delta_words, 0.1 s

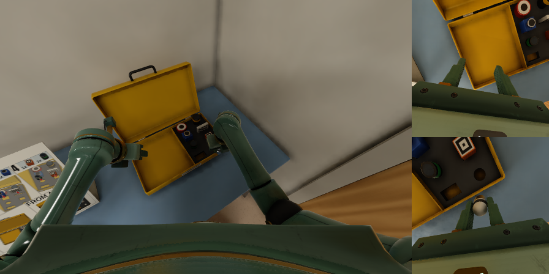R 58 582 332, -4 99 16, 96 -1 28, 27. L -251 490 259, -1 91 42, 100 0 1, 59. Base. Head 0 56. Camera 676, 0 83 56, 100 0 0

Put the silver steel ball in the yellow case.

R left 1 up 1 away 41 ccw 1 close 10 L right 0 B500500500
